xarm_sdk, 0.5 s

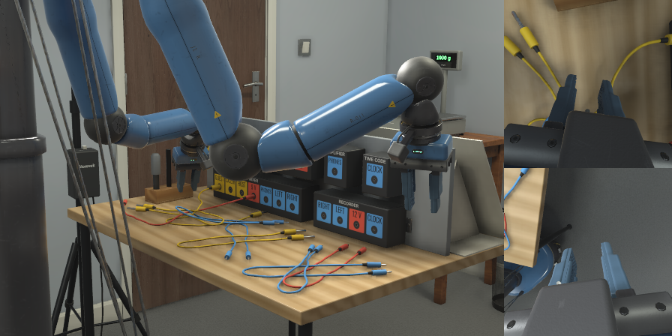R 464 -459 212, 23 12 -97, 48 -88 0, 34. L 505 446 75, 10 41 -91, 97 -22 0, 30. Base. Camera -463 -1266 500, 56 81 -19, 82 -57 0
right.set_servo_cartesian([463.7, -458.5, 211.6, 179.9, -14.9, 28.5])
right.set_gripper_position(306)
left.set_servo_cartesian([504.8, 445.7, 74.6, 179.9, -25.1, 77.2])
left.set_gripper_position(273)
base.move(0.0, 0.0, 0.0)

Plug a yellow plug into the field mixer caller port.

right.set_servo_cartesian([463.6, -458.5, 211.7, 179.8, -14.9, 28.4])
left.set_servo_cartesian([469.1, 473.4, 70.4, 179.7, -25.1, 98.2])
base.move(0.1, 0.0, 0.0)
